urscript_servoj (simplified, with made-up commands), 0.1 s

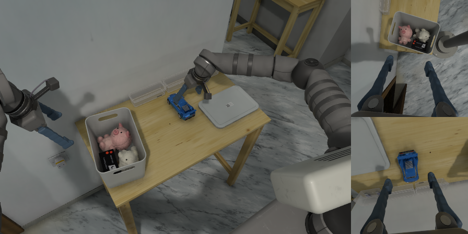R joints 81 37 -94 78 -127 77 -156, 687 -229 120, 31 5 -95, 0 100 6, 107. L joints 89 49 -73 76 -116 113 -102, 622 297 327, 7 -34 -94, -99 5 -9, 95. Camera 63 284 993, 50 -36 -79, -55 -84 4
right: servoj([1.4209, 0.6490, -1.6344, 1.3700, -2.2199, 1.3379, -2.7171])
right: rq_move(35)
left: servoj([1.5620, 0.8560, -1.2789, 1.3326, -2.0197, 1.9763, -1.7753])
left: rq_move(60)

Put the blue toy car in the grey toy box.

right: servoj([1.3984, 0.6404, -1.6280, 1.3484, -2.2260, 1.3045, -2.7152])
left: servoj([1.5628, 0.8550, -1.2800, 1.3323, -2.0208, 1.9776, -1.7749])
